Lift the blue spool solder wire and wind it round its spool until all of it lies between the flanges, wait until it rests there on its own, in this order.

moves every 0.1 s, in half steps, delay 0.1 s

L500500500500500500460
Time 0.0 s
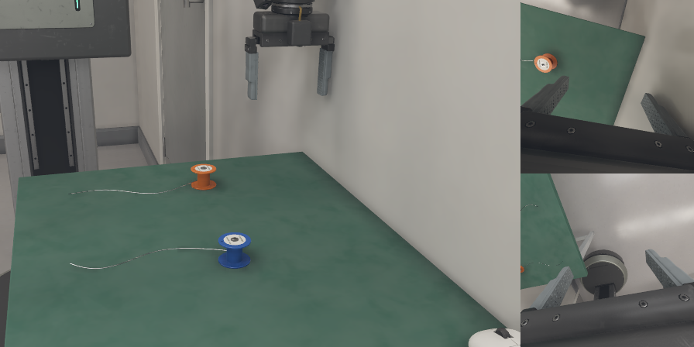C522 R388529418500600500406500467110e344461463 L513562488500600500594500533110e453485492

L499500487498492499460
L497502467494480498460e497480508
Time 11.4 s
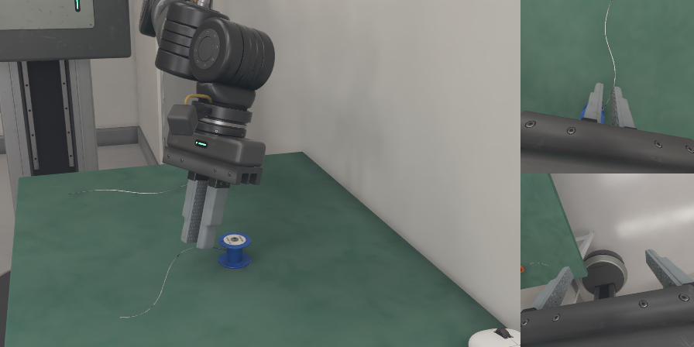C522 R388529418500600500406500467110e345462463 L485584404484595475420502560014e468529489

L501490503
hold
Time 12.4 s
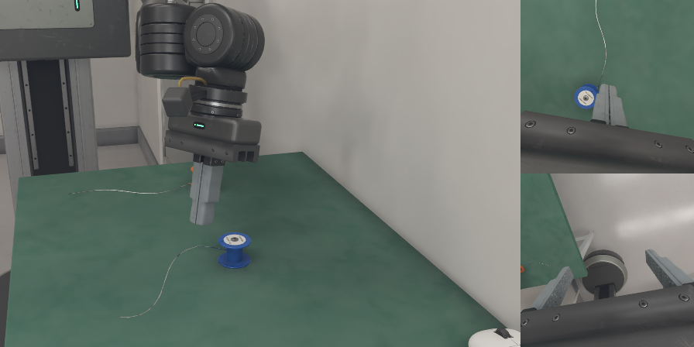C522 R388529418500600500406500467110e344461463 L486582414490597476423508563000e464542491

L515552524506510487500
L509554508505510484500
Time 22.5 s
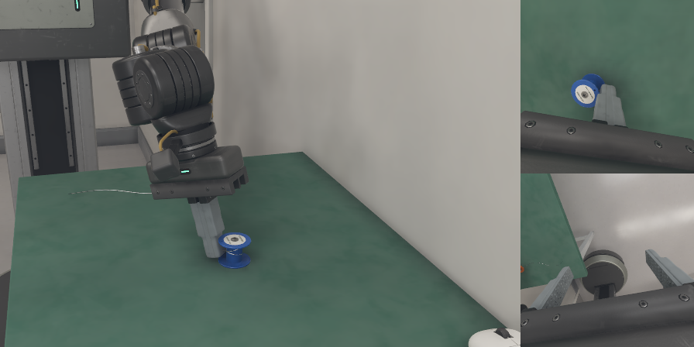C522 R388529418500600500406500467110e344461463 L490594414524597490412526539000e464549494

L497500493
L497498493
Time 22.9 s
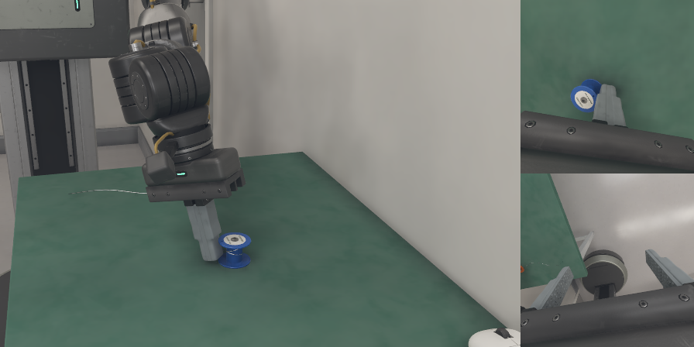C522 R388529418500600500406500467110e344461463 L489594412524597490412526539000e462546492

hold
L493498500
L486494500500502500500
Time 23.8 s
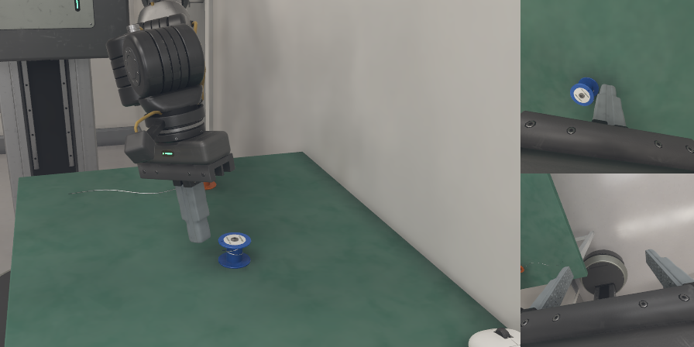C522 R388529418500600500406500467110e344461463 L485586414518598492419519556000e463545492

L499466523507522507500
Le499484494
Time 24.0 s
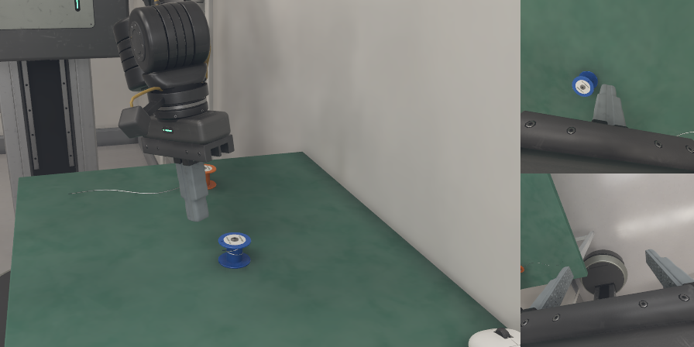C522 R388529418500600500406500467110e344461463 L484581417514599494426515566000e466546493

L501498503503502502500e487466487
Le479460484
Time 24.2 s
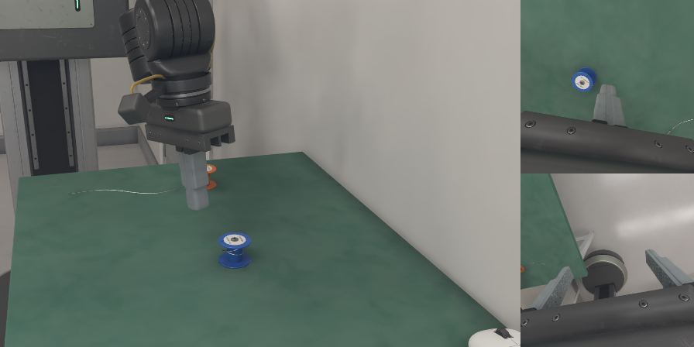C522 R388529418500600500406500467110e344461463 L484579418512599494429512569000e466546493

Le477458485
Le472454484
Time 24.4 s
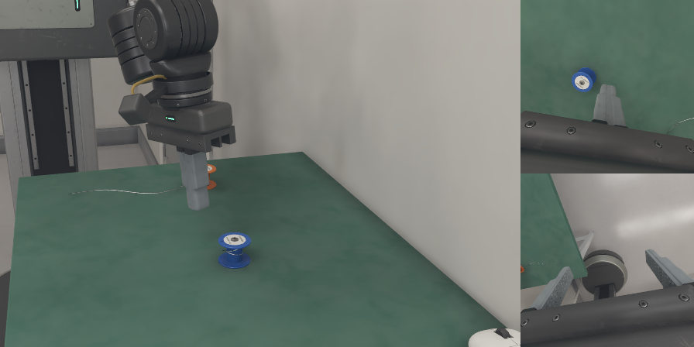C522 R388529418500600500406500467110e344461463 L484579418511599495429511569000e464542491

Le469448485
Le469442485
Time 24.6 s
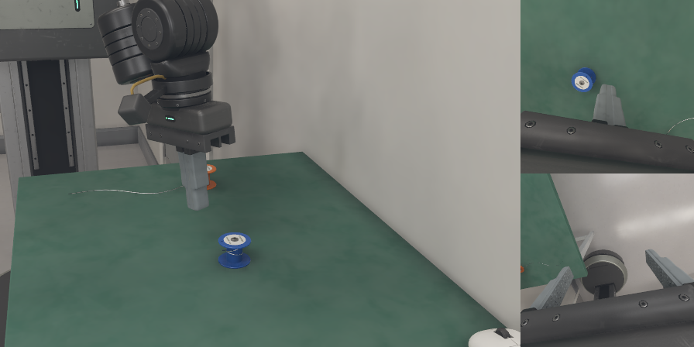C522 R388529418500600500406500467110e344461463 L484579418511599495429511569000e462538490

L500498500e473438487
L498492506500504500540e479438489
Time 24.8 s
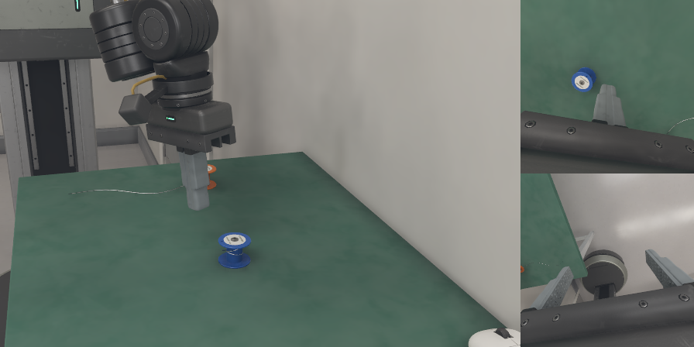C522 R388529418500600500406500467110e344461463 L484579418511599495429511569000e459533489

L500474522504518505540e493446493
L503460535507530507540
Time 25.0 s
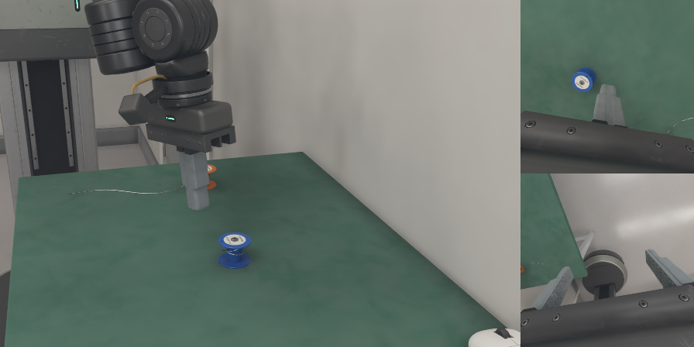C522 R388529418500600500406500467110e344461463 L484579418511599495429511570000e457527488

L504456541508534510540
L504464538508534510540
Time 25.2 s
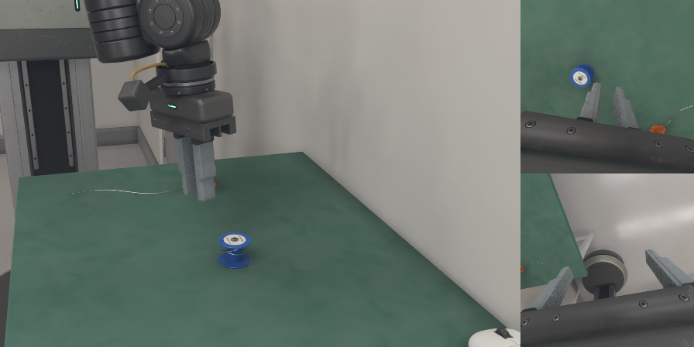C522 R388529418500600500406500467110e344461463 L484575421508600496436508576027e457522487

L505472532507532512540
L505482522506526509540
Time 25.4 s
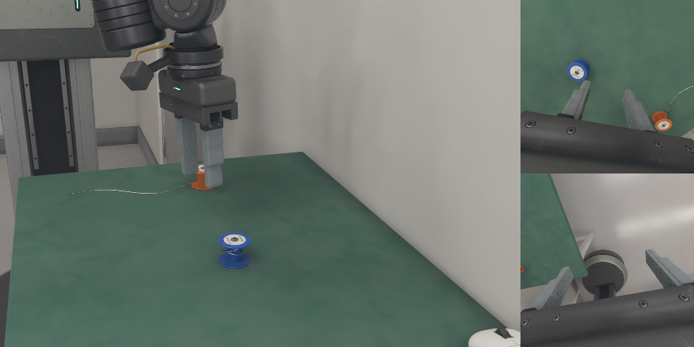C522 R388529418500600500406500467110e344461463 L485572425505600497445505583056e457518487

L504492512506516506539
hold
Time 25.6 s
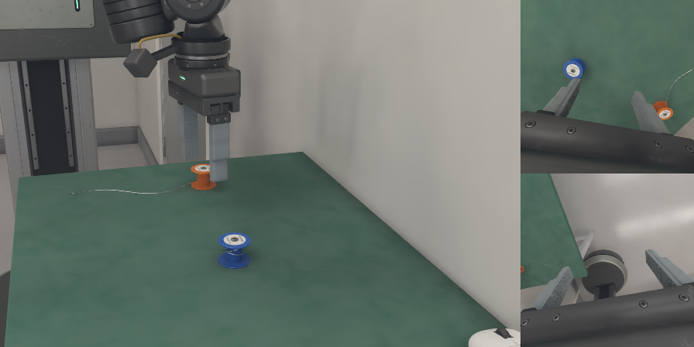C522 R388529418500600500406500467110e344461463 L485570427501600499453501588085e458515487

hold
hold
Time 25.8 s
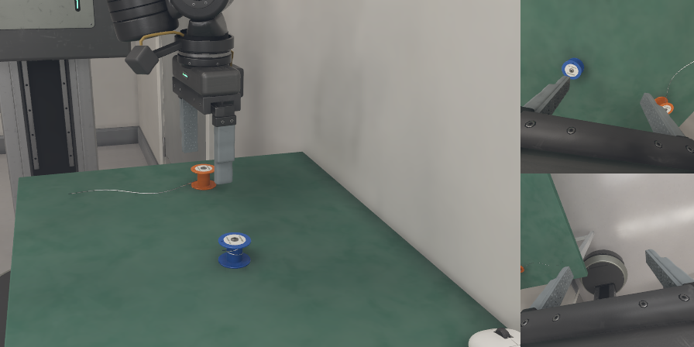C522 R388529418500600500406500467110e344461463 L485569428500600500456500590110e459514487

hold
hold
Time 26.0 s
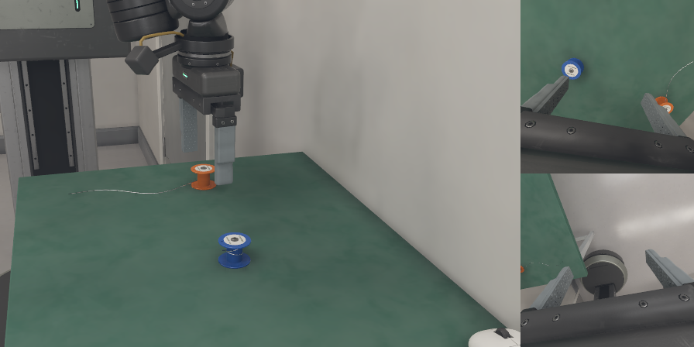C522 R388529418500600500406500467110e344461463 L485569428500600501456500590110e459514487

hold
hold
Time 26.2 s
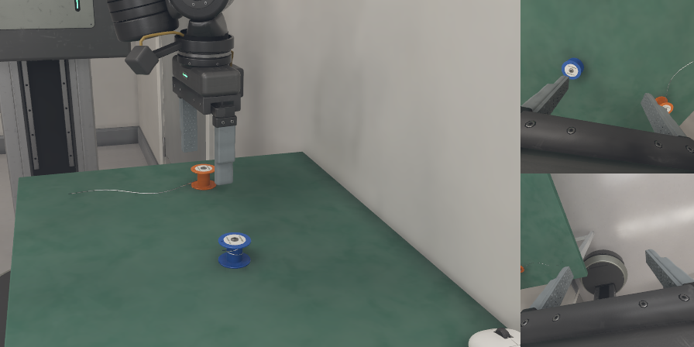C522 R388529418500600500406500467110e344461463 L485569428500600501456500590110e459514487

hold
hold
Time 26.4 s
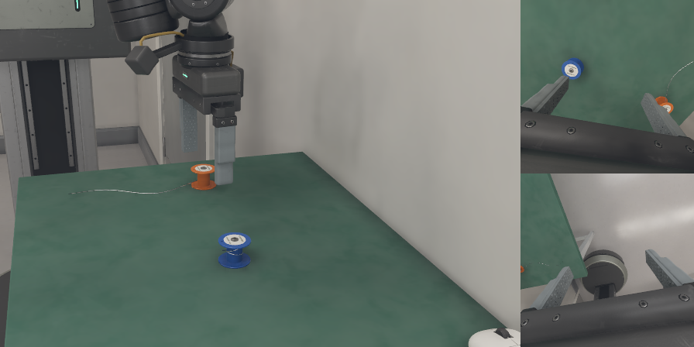C522 R388529418500600500406500467110e344461463 L485569428500600501456500590110e459514487

hold
hold
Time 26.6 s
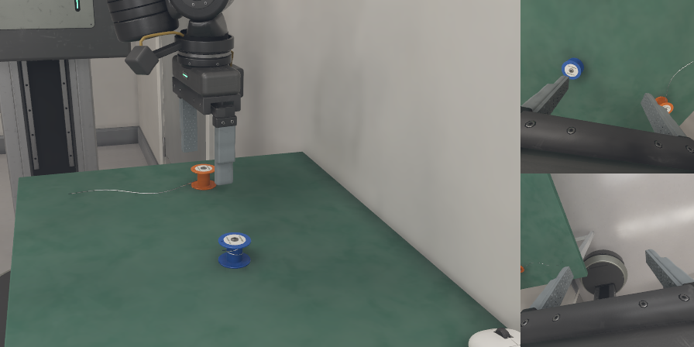C522 R388529418500600500406500467110e344461463 L485569428500600501456500590110e459514487

hold
hold
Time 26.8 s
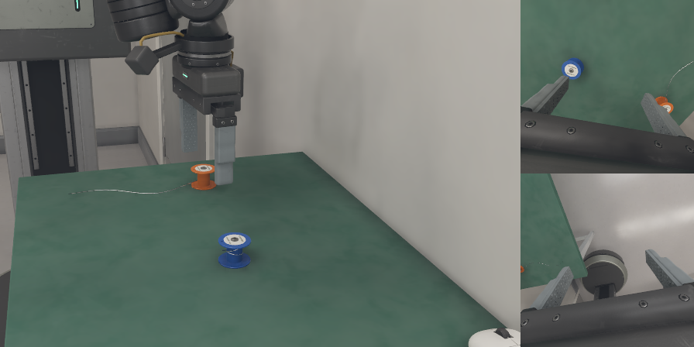C522 R388529418500600500406500467110e344461463 L485569428500600501456500590110e459514487

hold
hold
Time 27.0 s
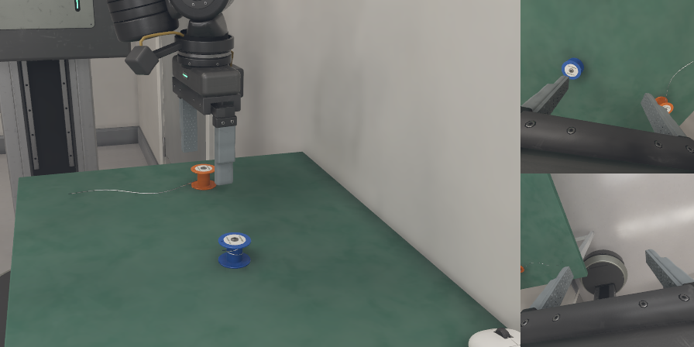C522 R388529418500600500406500467110e344461463 L485569428500600501456500590110e459514487

hold
hold
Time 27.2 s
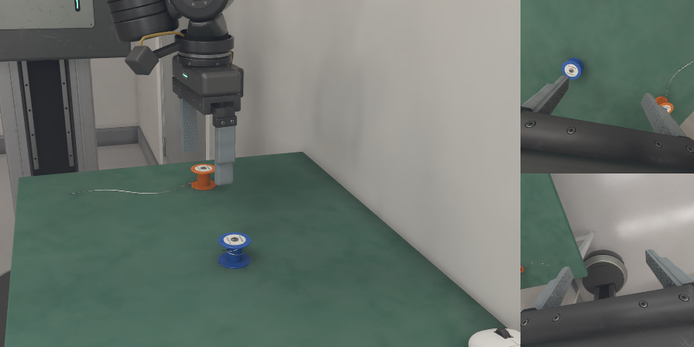C522 R388529418500600500406500467110e344461463 L485569428500600501456500590110e459514487

hold
hold
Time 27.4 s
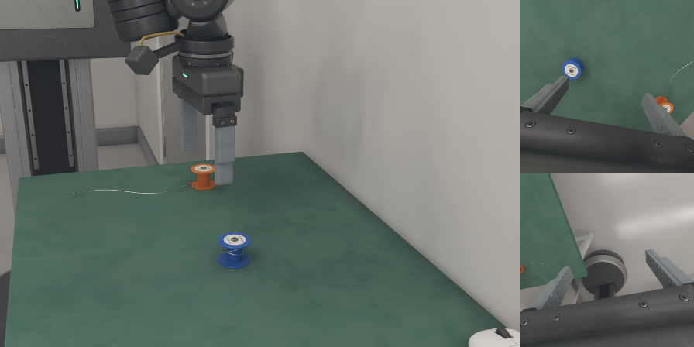C522 R388529418500600500406500467110e344461463 L485569428500600501456500590110e459514487

hold
hold
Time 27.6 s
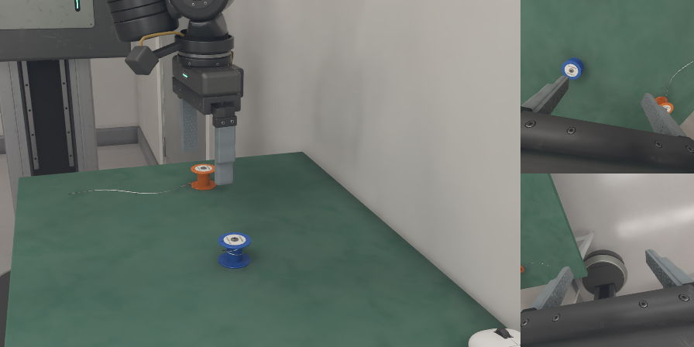C522 R388529418500600500406500467110e344461463 L485569428500600501456500590110e459514487

hold
hold
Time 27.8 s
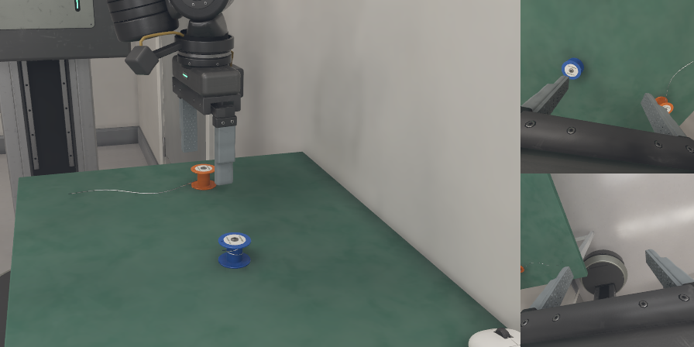C522 R388529418500600500406500467110e344461463 L485569428500600501456500590110e459514487

hold
hold
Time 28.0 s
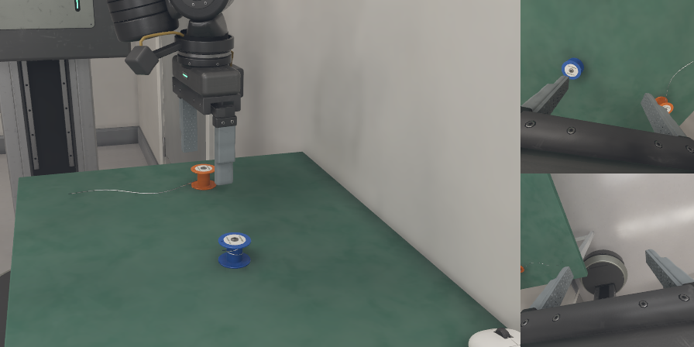C522 R388529418500600500406500467110e344461463 L485569428500600501456500590110e459514487

hold
hold
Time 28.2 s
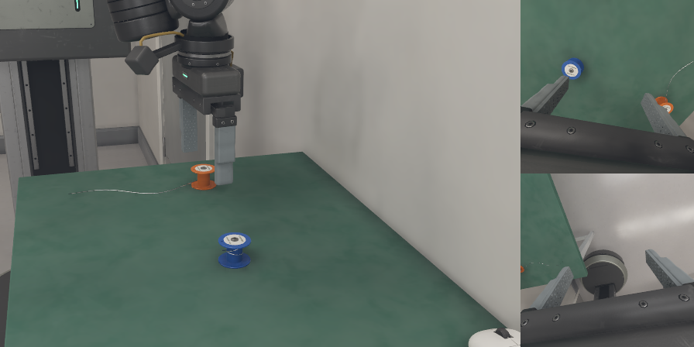C522 R388529418500600500406500467110e344461463 L485569428500600501456500590110e459514487

hold
hold
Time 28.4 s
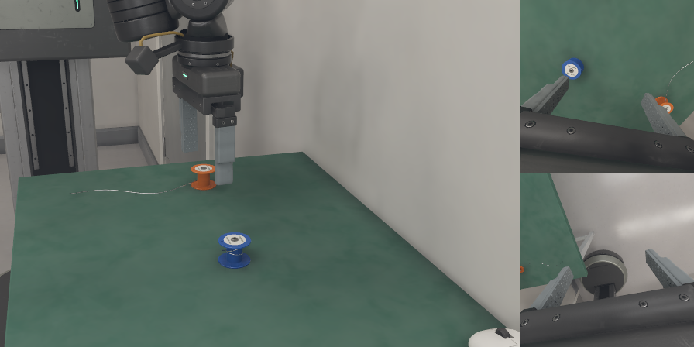C522 R388529418500600500406500467110e344461463 L485569428500600501456500590110e459514487

hold
hold
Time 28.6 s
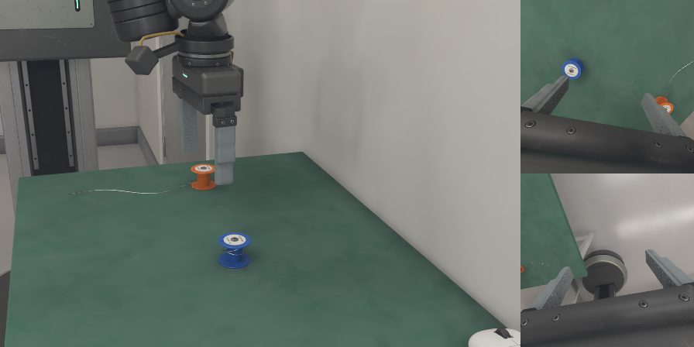C522 R388529418500600500406500467110e344461463 L485569428500600501456500590110e459514487

hold
hold
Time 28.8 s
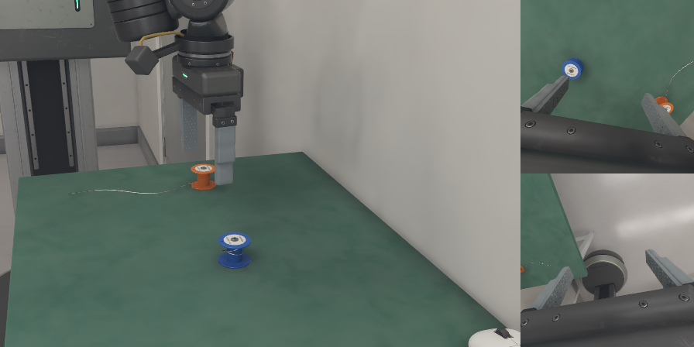C522 R388529418500600500406500467110e344461463 L485569428500600501456500590110e459514487

hold
hold
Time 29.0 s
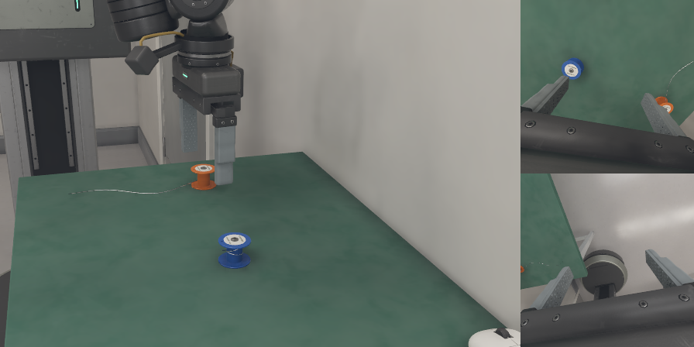C522 R388529418500600500406500467110e344461463 L485569428500600501456500590110e459514487

hold
hold
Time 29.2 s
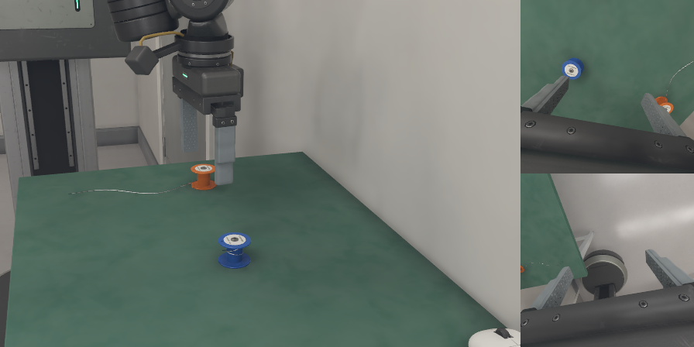C522 R388529418500600500406500467110e344461463 L485569428500600501456500590110e459514487

done
